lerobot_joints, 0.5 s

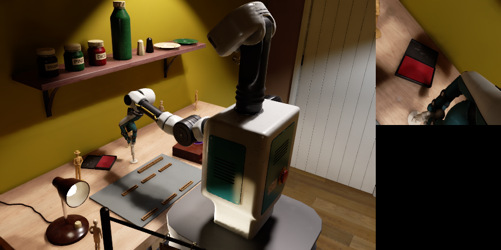R joints 58 5 45 12 -78 -20, 672 -265 1001, -15 -5 -99, 95 27 -16, 6, tips 14 32 125, 24 51 126, 7 55 125, -10 42 56, -22 41 51. Torso joints 433. Base. Camera -307 642 1684, 53 -73 -42, -80 -60 2
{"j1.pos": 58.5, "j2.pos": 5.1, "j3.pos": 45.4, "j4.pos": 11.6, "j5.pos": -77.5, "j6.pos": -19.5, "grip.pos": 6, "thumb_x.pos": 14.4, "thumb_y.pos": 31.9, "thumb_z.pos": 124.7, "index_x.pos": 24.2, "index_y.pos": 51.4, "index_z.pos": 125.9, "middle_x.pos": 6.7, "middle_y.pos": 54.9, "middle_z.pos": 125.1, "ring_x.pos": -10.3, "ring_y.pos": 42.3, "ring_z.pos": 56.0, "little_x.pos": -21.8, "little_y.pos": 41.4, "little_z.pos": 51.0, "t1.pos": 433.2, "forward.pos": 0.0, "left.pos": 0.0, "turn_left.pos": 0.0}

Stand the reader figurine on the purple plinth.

{"j1.pos": 52.1, "j2.pos": 13.9, "j3.pos": 64.2, "j4.pos": 18.9, "j5.pos": -89.6, "j6.pos": -18.2, "grip.pos": 0, "thumb_x.pos": 17.2, "thumb_y.pos": 44.7, "thumb_z.pos": 121.2, "index_x.pos": 23.3, "index_y.pos": 48.5, "index_z.pos": 124.0, "middle_x.pos": 6.3, "middle_y.pos": 51.3, "middle_z.pos": 123.6, "ring_x.pos": -10.6, "ring_y.pos": 42.6, "ring_z.pos": 55.7, "little_x.pos": -21.2, "little_y.pos": 41.0, "little_z.pos": 51.8, "t1.pos": 433.2, "forward.pos": 0.0, "left.pos": 0.1, "turn_left.pos": 0.0}
